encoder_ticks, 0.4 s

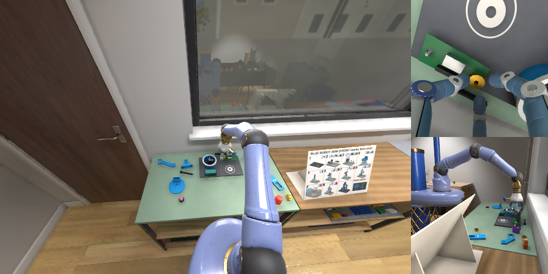R joints 13 62 19 67 -23 50 -80, 664 -38 864, 7 -2 -100, 1 100 -2, 30, tips 0 -23 147, 20 11 146, -20 12 147. Torso joints 592. Base. Camera 24 144 1624, 74 -6 -66, -8 -100 0
2201,2755,2264,2815,1785,2617,1142,30,0,-23,147,20,11,146,-20,12,147,592,0,0,2048

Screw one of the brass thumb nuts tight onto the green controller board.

2268,2793,2387,2784,1682,2670,636,31,0,-22,146,21,12,146,-20,12,146,592,0,0,2048
